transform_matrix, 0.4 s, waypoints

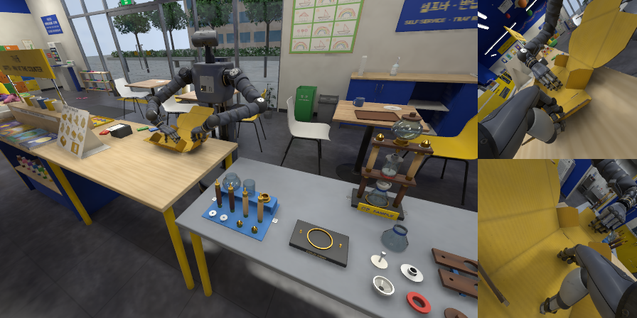R 469 -86 795, 0 3 -100, -23 97 3, 96, tips 15 -9 123, 21 102 125, 4 104 125, -13 103 121, -28 101 104. L 476 162 852, -2 -26 -97, 8 96 -26, 0, tips 16 -32 122, 23 -46 124, 4 -48 122, -12 -48 122, -28 -50 109. Base. Camera 1359 948 1394, -75 -42 -51, -47 88 -4
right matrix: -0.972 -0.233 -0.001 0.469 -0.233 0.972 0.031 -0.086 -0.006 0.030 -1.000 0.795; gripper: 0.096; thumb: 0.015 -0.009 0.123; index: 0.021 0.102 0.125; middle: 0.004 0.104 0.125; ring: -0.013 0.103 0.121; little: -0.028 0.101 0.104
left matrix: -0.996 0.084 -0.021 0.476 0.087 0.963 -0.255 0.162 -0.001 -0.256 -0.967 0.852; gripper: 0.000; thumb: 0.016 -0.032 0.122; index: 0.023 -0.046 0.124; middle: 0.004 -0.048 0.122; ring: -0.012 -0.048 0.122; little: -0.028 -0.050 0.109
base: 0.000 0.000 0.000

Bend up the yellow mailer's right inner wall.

right matrix: -0.973 -0.231 -0.012 0.468 -0.232 0.972 0.043 -0.088 0.002 0.044 -0.999 0.786; gripper: 0.083; thumb: 0.015 -0.004 0.124; index: 0.021 0.102 0.126; middle: 0.003 0.098 0.126; ring: -0.012 0.103 0.121; little: -0.028 0.102 0.104
left matrix: -0.996 0.085 -0.022 0.476 0.088 0.966 -0.244 0.159 0.000 -0.245 -0.970 0.851; thumb: 0.018 -0.059 0.112; index: 0.018 -0.026 0.114; middle: 0.005 -0.038 0.120; little: -0.028 -0.048 0.109
